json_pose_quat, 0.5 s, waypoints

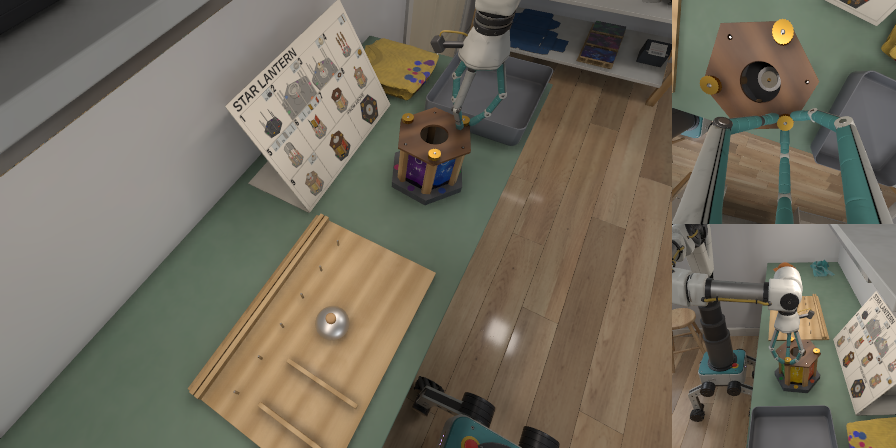R 413 -557 151, 0 0 -100, -18 -98 0, 20, tips 0 -15 199, 17 8 199, -12 9 200. Base. Camera 312 67 706, 33 -41 -85, -86 -51 -8
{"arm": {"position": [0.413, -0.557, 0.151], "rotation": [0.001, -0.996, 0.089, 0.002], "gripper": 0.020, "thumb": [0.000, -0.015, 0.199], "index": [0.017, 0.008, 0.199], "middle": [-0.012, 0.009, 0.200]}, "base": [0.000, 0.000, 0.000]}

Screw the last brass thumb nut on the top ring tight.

{"arm": {"position": [0.414, -0.558, 0.150], "rotation": [-0.001, -0.727, 0.687, 0.004], "gripper": 0.004, "thumb": [0.000, -0.003, 0.196], "index": [0.000, 0.003, 0.194], "middle": [0.001, -0.002, 0.194]}}
